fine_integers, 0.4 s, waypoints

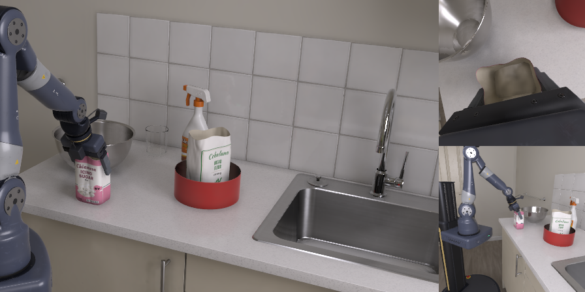R 344 277 100, 33 32 -89, 70 -71 0, 86. Camera -10 -1306 762, 40 85 -34, 91 -41 6
34367,27684,10048,-26736,-10966,-6517,8566

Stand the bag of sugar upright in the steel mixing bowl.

34689,28906,23876,-26734,-10969,-6533,8000
